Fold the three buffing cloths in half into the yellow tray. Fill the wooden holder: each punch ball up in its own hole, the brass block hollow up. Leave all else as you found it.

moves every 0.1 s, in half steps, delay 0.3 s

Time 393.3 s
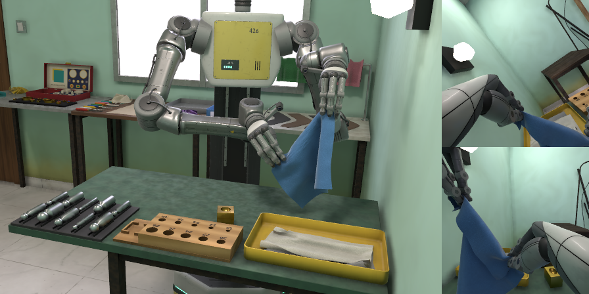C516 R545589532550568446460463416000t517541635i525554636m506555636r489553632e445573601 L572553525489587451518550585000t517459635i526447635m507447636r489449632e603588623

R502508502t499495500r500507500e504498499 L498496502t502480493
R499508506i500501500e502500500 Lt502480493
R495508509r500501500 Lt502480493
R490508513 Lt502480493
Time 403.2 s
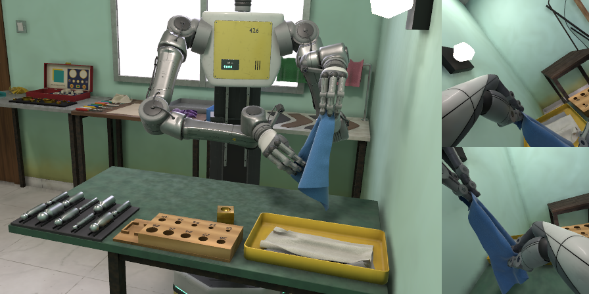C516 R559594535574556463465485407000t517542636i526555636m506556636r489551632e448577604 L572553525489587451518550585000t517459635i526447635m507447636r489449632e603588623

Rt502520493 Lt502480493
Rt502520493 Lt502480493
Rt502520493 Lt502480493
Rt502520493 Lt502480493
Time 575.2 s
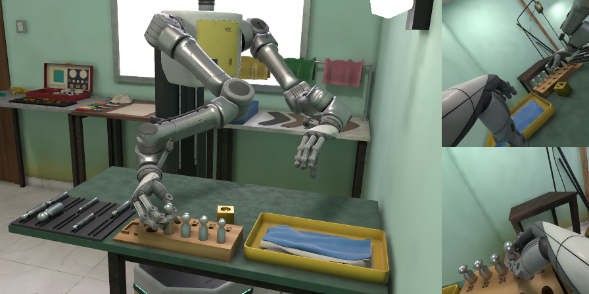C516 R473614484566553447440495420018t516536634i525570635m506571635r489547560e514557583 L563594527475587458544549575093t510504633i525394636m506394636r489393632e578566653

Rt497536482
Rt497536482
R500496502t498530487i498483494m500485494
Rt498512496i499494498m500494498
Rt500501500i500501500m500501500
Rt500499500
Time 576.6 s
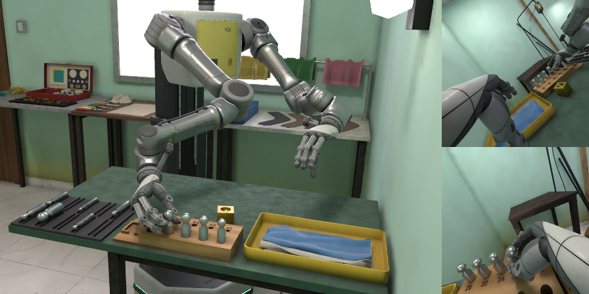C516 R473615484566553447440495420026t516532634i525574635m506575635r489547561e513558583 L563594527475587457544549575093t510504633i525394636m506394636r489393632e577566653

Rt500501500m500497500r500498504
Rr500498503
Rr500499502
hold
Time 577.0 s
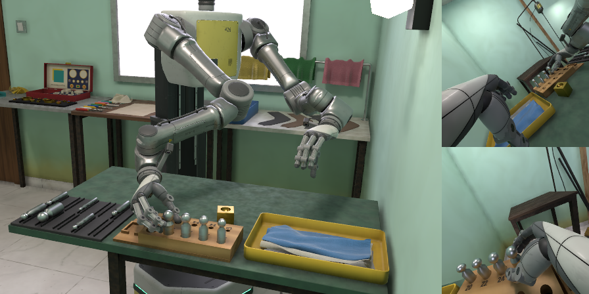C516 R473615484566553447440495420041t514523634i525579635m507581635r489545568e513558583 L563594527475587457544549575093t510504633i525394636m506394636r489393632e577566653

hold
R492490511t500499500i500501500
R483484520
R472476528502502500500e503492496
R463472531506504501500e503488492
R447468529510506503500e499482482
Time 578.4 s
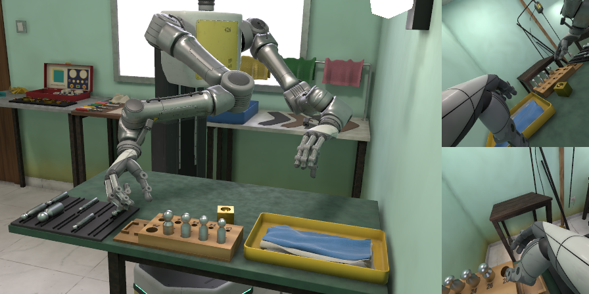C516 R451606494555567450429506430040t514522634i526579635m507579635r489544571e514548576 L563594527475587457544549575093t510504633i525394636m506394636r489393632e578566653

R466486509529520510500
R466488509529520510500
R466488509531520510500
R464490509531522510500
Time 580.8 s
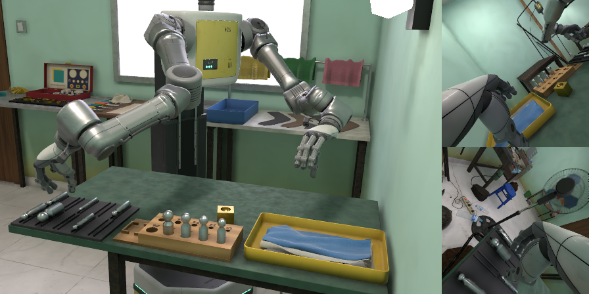C516 R398606510511593535404501527040t514522634i526579635m507579635r489544571e475544551 L563594527475587457544549575093t510504633i525394636m506394636r489393632e578567653

R493540505500500500500
R499536504
R502532502
R502524502
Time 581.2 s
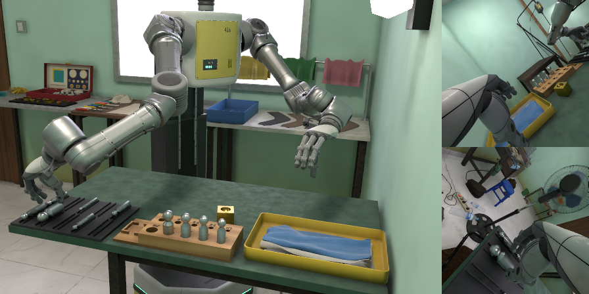C516 R391615512511592538404500529040t514522634i526579635m507579635r489544571e466549551 L563594527475587457544549575093t510504633i525394636m506394636r489393632e578567653

R500516502
R499508504
hold
hold
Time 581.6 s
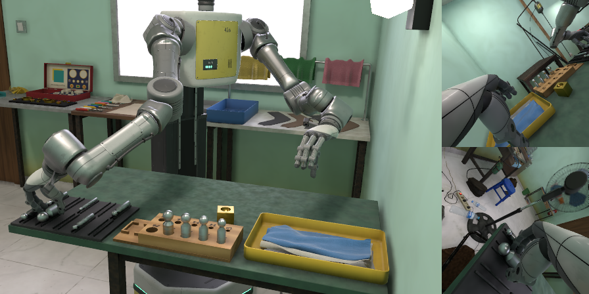C516 R391622512511592538404500529040t514522634i526579635m507579635r489544571e463553552 L563594527475587458544549575093t510504633i525394636m506394636r489393632e578567653

hold
Rt501503500i500497500m500497500
Rt501505500i500496500m500496500
Ri500496500m500496500
Rt501504500i500496500m500496500
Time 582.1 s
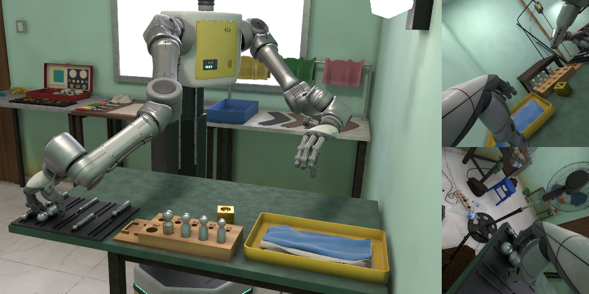C516 R391624512511592538404500529040t514522634i526579635m507578635r489544571e462554552 L563594527475587457544549575093t510504633i525394636m506394636r489393632e578567653

Rt501503500i500496500m500496500
Rt501503500i500496500m500501500
Rt501503500i500496500m500501500
Rt501503500i500501500
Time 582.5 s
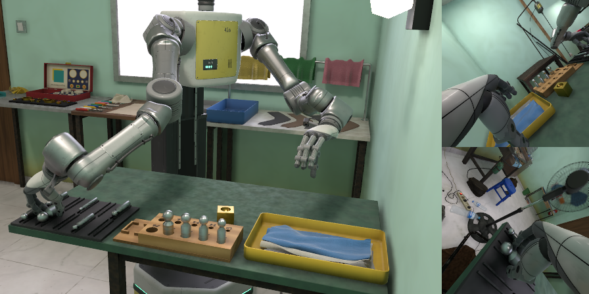C516 R391623512511592538404500529030t515528634i526574635m507574635r489544571e462554552 L563594527475587458544549575093t510504633i525394636m506394636r489393632e578567653

Rt501503500
Rt501503500
Rt501503500
Rt500499500
Rt501514496i499492498m500492498r500500498
Rt503529489i498484496m499485495r500500497
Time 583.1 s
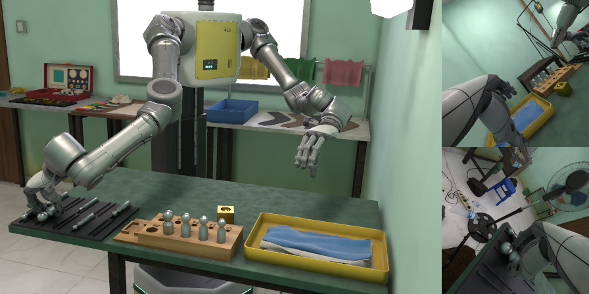C516 R391623512511592538404500529026t516533634i526574635m507575635r489544571e462554552 L563594527475587458544549575093t510504633i525394636m506394636r489393632e578567653

Rt505539481i497479493m499480491r500500497
Rt504537482r500500497
Rt504538482i497480493m499481492r500500497
Rt504537482r500500497
Rt504537482r500500497
Rt504537482r500501497
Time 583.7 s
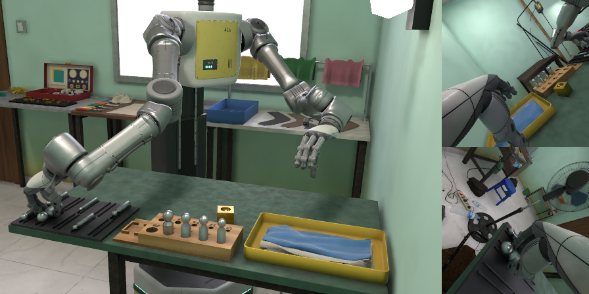C516 R391624512511592538404500529020t516535633i526572635m507573635r489544568e463554553 L563594527475587458544549575093t510504633i525394636m506394636r489393632e578567653

Rt504537482r500501497
R500490502t504537482r500501497
R500482502t504537482
R502470502t504537482r500501498
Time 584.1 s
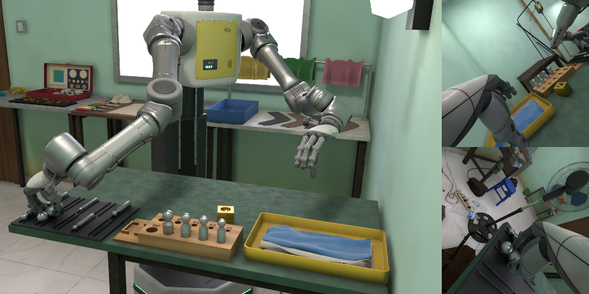C516 R391624512511592538404500528020t516535633i526572635m506573635r489544565e463554553 L563594527475587458544549575093t510504633i525394636m506394636r489393632e578567653

R504458503t504537482
R506448501498500500500t503537482r499502499e519472493
R512442500494498499500t503537482e530466490
R518444499490494499500t503537482e543464494
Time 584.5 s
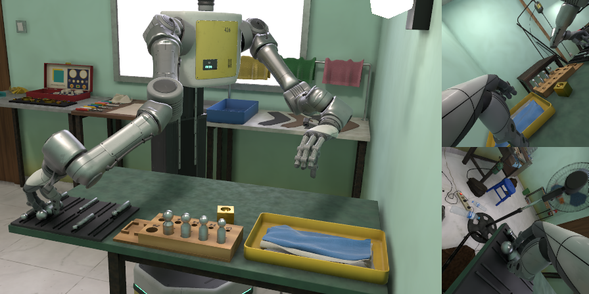C516 R391621512512592538404500529020t516535633i526572635m506573635r489545561e464553552 L562594527475587458544549575093t510504633i525394636m506394636r489393632e578567653

R527452496484490496500t503537482
R533460495479486493500t503537482
R535464493475484492500t503537482
R537468495473482492500t503537482
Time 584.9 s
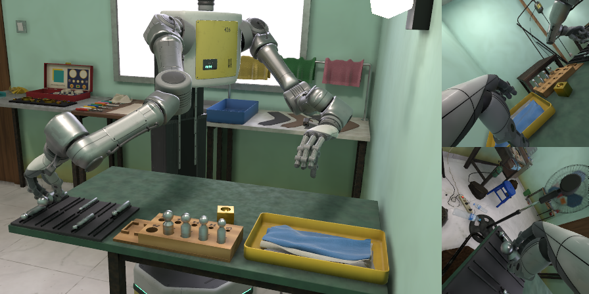C516 R393611511512593534404502527020t516535633i526572635m506573635r488547560e471546551 L563594527475587458544549575093t510504633i525394636m506394636r489393632e578567653

R535474495471482492500t503537482m500481492
R535478495471482492500t503537482
R535480493473482492500t503537482
R537482493473482492500t503537482
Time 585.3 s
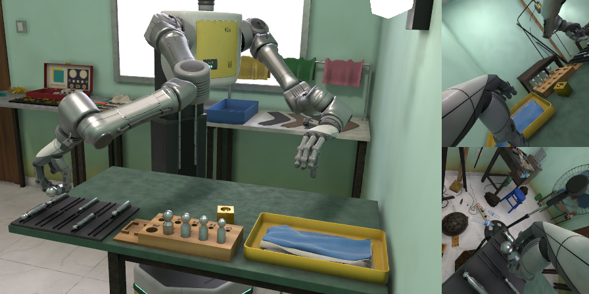C516 R400605509514597519402511515020t516536633i526572635m506573635r488547560e484539552 L563594527475587458544549575093t510504633i525394636m506394636r489393632e578567653

R537486495471482492500t502536482e535456507
R535486495471482492500t502536482
R535488495471482490500t502536482
R537492493471482490500t502536483
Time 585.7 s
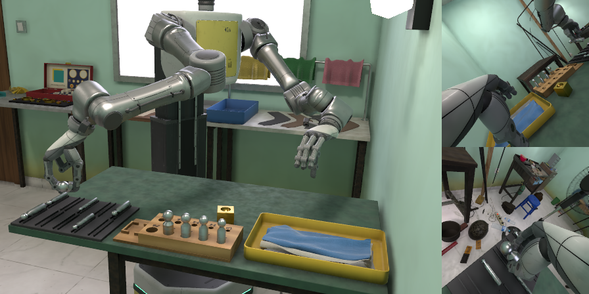C516 R408602506519598502402519499020t516536633i526572635m507573635r488547560e494531554 L563594527475587458544549575093t510504633i525394636m506394636r489393632e578567653

R535494493471482490500t502536483
R535496495473482492500t502536483
R533496497473482492500t502536483
R533496497471482490500t502536483
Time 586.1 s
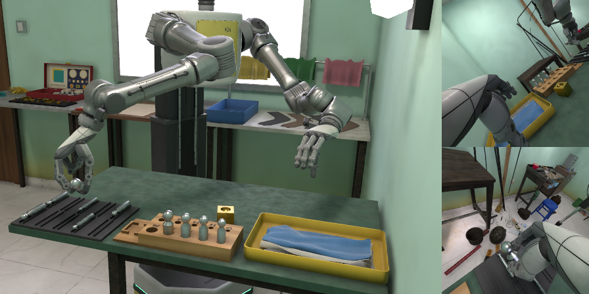C516 R416601503526595484404523482020t516536633i526572635m507573635r488547560e499522555 L563594527475587458544549575093t510504633i525394636m506394636r489393632e578566653

R529496496471482490500t502536483
R527498496471482490500t502536483
R527498496471482490500t502536483
R529498496471482490500t502536483e499532506
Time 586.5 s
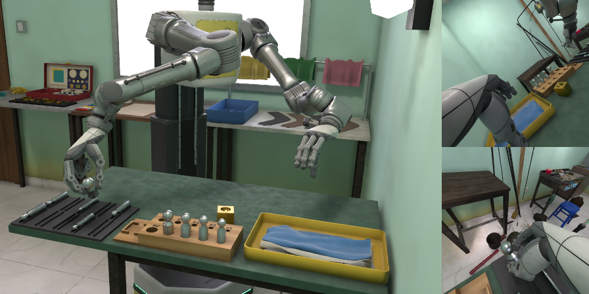C516 R423601501534589470409523465020t516536633i526572635m507573635r488547560e502519556 L563594527475587458544549575093t510504633i525394636m506394636r489393632e578566653

R531498494471480490500t502536483e497534506
R533498493469480490500t502536483e497534506
R535500493469482488500t502536483
R539502493471482488500t502536483
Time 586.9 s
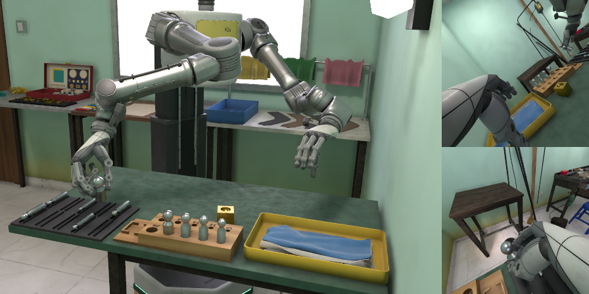C516 R429601499544579458416520449020t516536633i526572635m507573635r488547560e503524558 L563594527475587458544549575093t510504633i525394636m506394636r489393632e578566653

R544502492471480490500t502536483
R548500489471480490500t502536483
R550500487473482490500t501536483
R555504485475484490500t501536483e512552530
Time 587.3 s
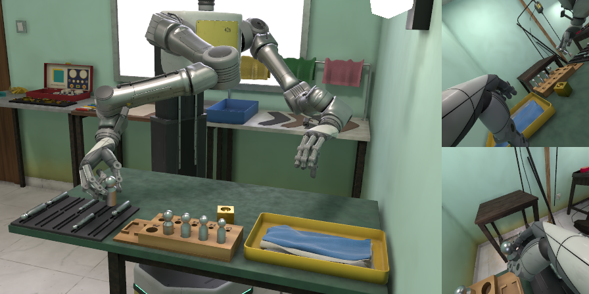C516 R436601496554568450424514437020t516536633i526572635m507573635r488547560e503531559 L563594527475587458544549575093t510504633i525394636m506394636r489393632e578567653

R559510484479486491500t501536483e517552535
R561514484483488492500t501536483
R555516485487492492500t501536483
R544520488491494495500t501536483
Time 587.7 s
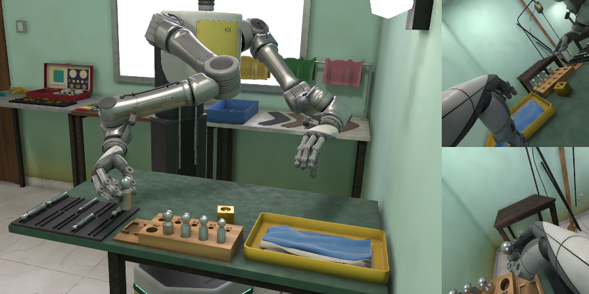C516 R448601492565553446434503425020t516536633i526572635m507573635r488547560e504539563 L563594527475587458544549575093t510504633i525394636m506394636r489393632e578567653

R531522492t501536483
R523522497496498499500t501536483
R514520500t501536483
R506514503t501536483
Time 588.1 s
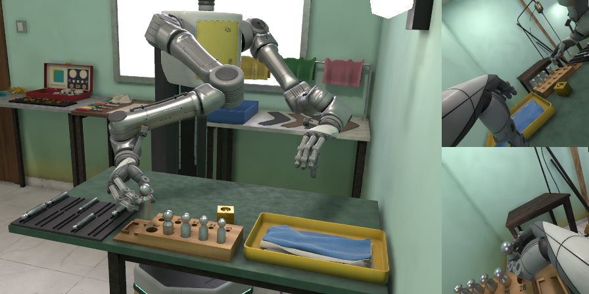C516 R459605488571545445439499420020t516536633i526572635m507573635r488547560e507545568 L563594527475587458544549575093t510504633i525394636m506394636r489393632e578567653

Rt501536483e496500497
Rt501536483
R500494502t501536483
Rt501536483
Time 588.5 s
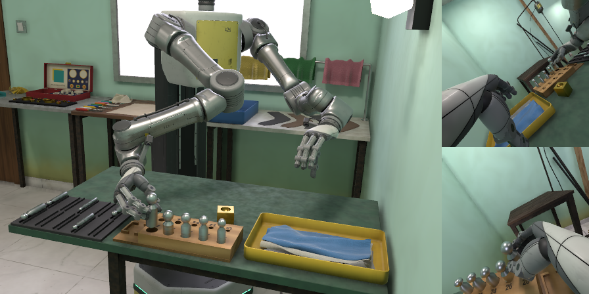C516 R462609487571544445440497420020t516536633i526572635m507573635r488547560e507548570 L563594527475587458544549575093t510504633i525394636m506394636r489393632e578567653

Rt501536483
Rt501536483
Rt501536483
Rt501536483
Rt500536483
R499496504498500498500t500536483
R499498506499500496500t500536483
R497500506t500536483
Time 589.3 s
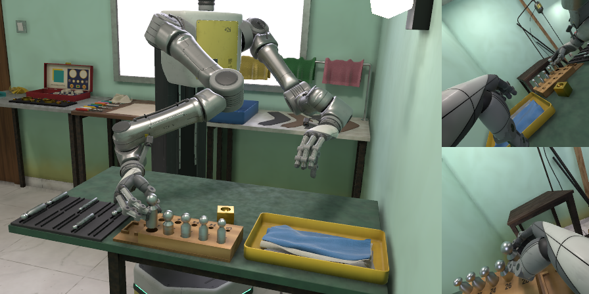C516 R462610487571544445440498420020t516536633i526572635m507573635r488547560e507548569 L563594527475587458544549575093t510504633i525394636m506394636r489393632e578566653

R497502506499500496500t500536483
R499502504t500536483
R499502504t500536483
R499502504t500536483
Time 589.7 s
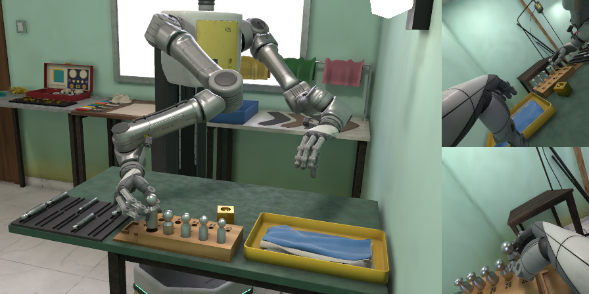C516 R462610487572542445440498420020t516536633i526572635m507573635r488547560e506548569 L563594527475587458544549575093t510504633i525394636m506394636r489393632e578566653

R499504504t500536483
R499506504t500536483
R500506502t500536483
R500506502t500536483
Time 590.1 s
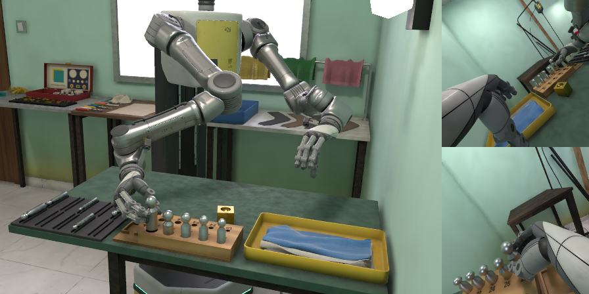C516 R462612488573541445440499420020t516535633i526572635m507573635r488547560e505550569 L563594527475587458544549575093t510504633i525394636m506394636r489393632e578566653

R499506504t500536483
R499506504t500536483
R499506504t500536483
R499504504t500536483
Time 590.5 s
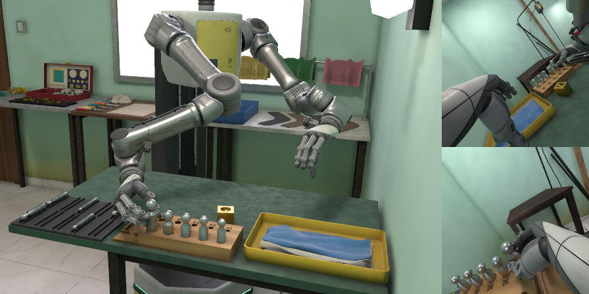C516 R462614487573541445440499420020t516535633i526572635m507573635r488547560e505551570 L563594527475587458544549575093t510504633i525394636m506394636r489393632e578566653

Rt500536483
Rt499536483
Rt499536483
Rt499536483
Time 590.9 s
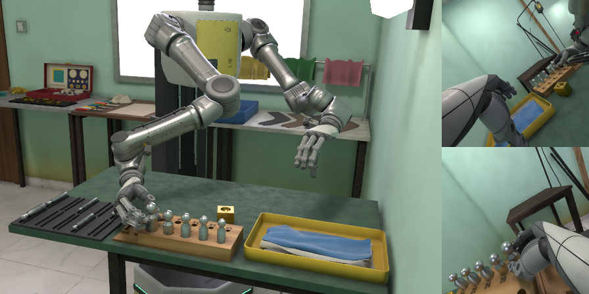C516 R462616488573541445440499420020t516535633i526572635m507573635r488547560e504552570 L563594527475587458544549575093t510504633i525394636m506394636r489393632e578566653

R502496502t499521493i498489497m500489496
Rt500502500i500499500m500499500
R500496502t500499500i500501500m500501500
hold
Rt500501499i500501500m500501500
Rt500500499i500502500m500501500
Rt499496500i500505500m500504500
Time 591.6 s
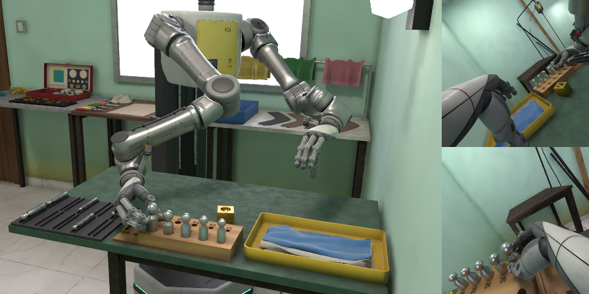C516 R462616488573541445440499420024t516533634i526572635m507574635r488547560e504553570 L563594527475587458544549575093t510504633i525394636m506394636r489393632e578566653

Rt498488500i500508500m500508500r500498505
Ri500506500m500506500r501497507
Rt499493500i500503500m500503500r501497507
Ri500499500m500499500r500499506
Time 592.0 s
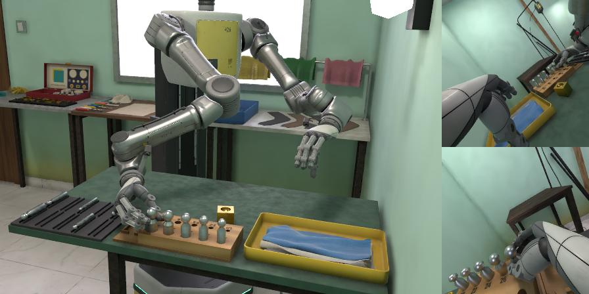C516 R462616488573541445440499420029t515531633i526576635m507577635r488547560e504553570 L563594527475587457544549575093t510504633i525394636m506394636r489393632e578566653

Rm500498500r500500504
Rt500500501m500498500r500500503
hold
Rm500499500
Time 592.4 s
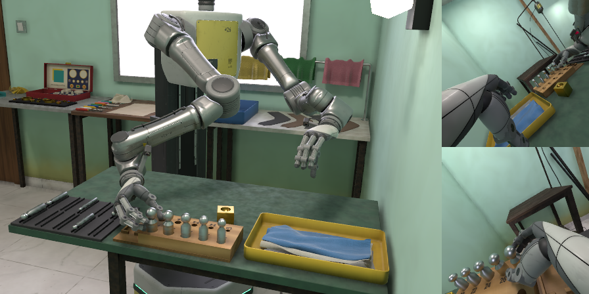C516 R462616488573541445440499420042t514522633i526580635m507581635r489544569e504553570 L563594527475587457544549575093t510504633i525394636m506394636r489393632e578566653

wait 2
R490490511t501504500i500498500m500497500
R481484518502502500500t501506500i500494500m500495500e499492494
R468476526i500496500m500495500e497488490
R461470531504504503500t501505500i500496500m500495500
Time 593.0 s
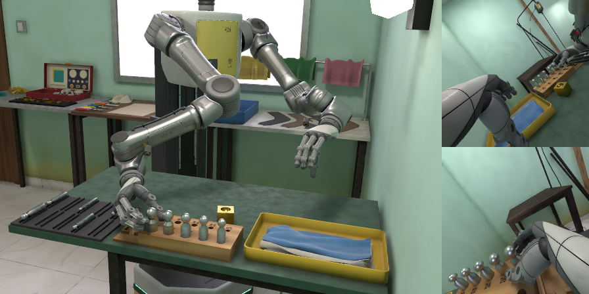C516 R462616488573541445440499420041t514522634i526579635m507579635r489544571e504553570 L563594527475587457544549575093t510504633i525394636m506394636r489393632e578566653

R452468540510508503500t501505500i500496500m500495500
R449466543518512504500i500496500
R452468540523516507500t500504499i500499500m500498499e512460488
R459470533525518508500t501513496i499494499m500494498r500500498
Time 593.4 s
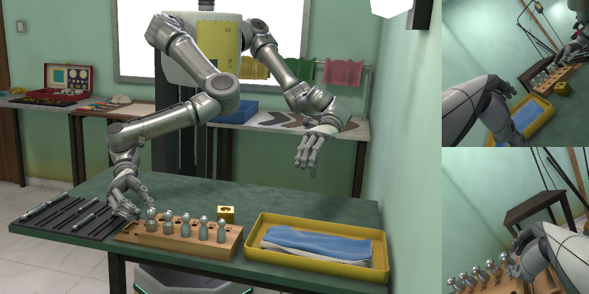C516 R455611493571544444438500422028t515529634i526574635m507573635r489544571e504551569 L563594527475587458544549575093t510504633i525394636m506394636r489393632e578567653

R468476528527520510500t500499500i500499500m500499500r500500501
R472480524529522510500t499497501m500501501r500500501
R479480521529522510500
R479480517529522510500
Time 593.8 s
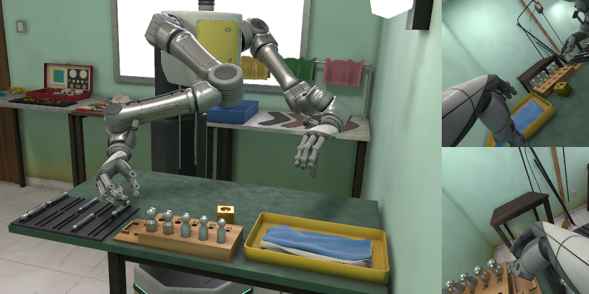C516 R445606500562555444429509430014t517538633i525569635m507568634r489544570e506544567 L563594527475587457544549575093t510504633i525394636m506394636r489393632e578566653

R481484518529522510500
R482486516529522510500e513432492
R484488516529522510500e508426489
R484488514529522510500e504426488
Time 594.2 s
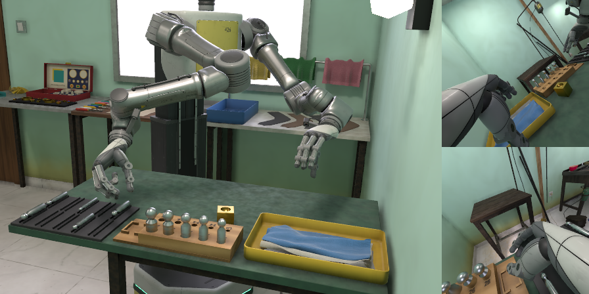C516 R440603504549570448418517445022t515532634i526569635m507570635r489544572e511533566 L563594527475587457544549575093t510504633i525394636m506394636r489393632e578566653

R482490516531522510500e501432490
R479490517531520510500e501448494
R477492519529520510500e502466498
R475494519529522510500e502482500
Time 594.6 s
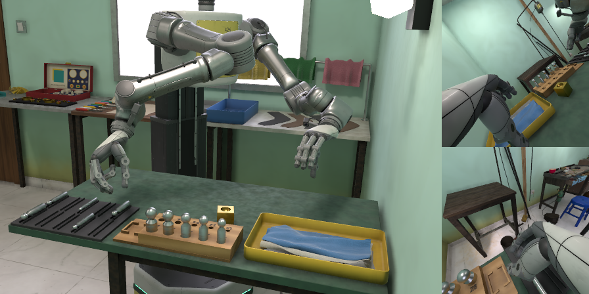C516 R436602508537582456410521462022t515532634i526569635m507570635r489544572e512519564 L563594527475587458544549575093t510504633i525394636m506394636r489393632e578567653

R475496517529522512500e507498505
R476496515529522512500e509524509
R478500515529520510500e512556516
R480502515529522510500e508574517
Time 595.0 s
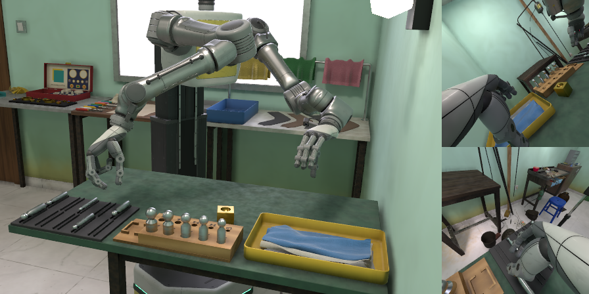C516 R431601512526591469404521481022t515532634i526570635m507570635r489544572e512512563 L563594527475587457544549575093t510504633i525394636m506394636r489393632e577566653

R477504517529522510500e502580516
R477504517527522512500
R475506519527520510500
R473508518527520510500
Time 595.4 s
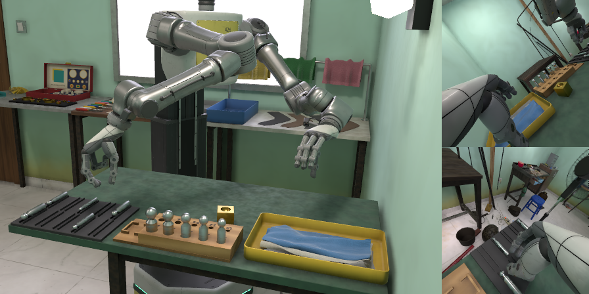C516 R426602515517598485401517500022t515532634i526569635m507570635r489544572e513520565 L563594527475587457544549575093t510504633i525394636m506394636r489393632e578567653

R468510524527520508500
R464514527523518507500
R459524531519514507500
R457534532515512506500e465538489
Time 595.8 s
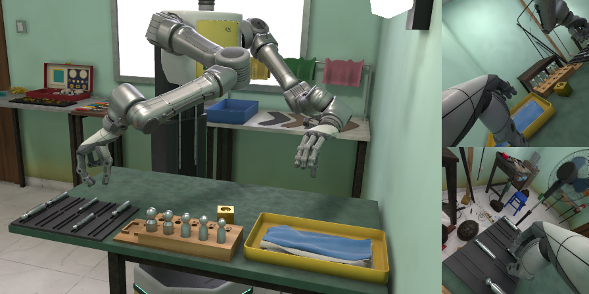C516 R420604520508600503402508517022t515532634i526570635m507570635r489544572e510531565 L563594527475587457544549575093t510504633i525394636m506394636r489393632e578566653

R464542529510508503500
R473546522504504501500
R486548514502502500500
R497544508
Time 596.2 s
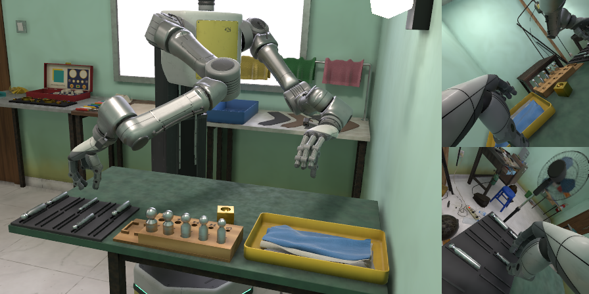C516 R412609526505599515404500528022t515532634i526570635m507570635r489544572e504539563 L563594527475587457544549575093t510504633i525394636m506394636r489393632e578566653

R502538502
R500532502
R500524502e492530511
R499518504e494530513
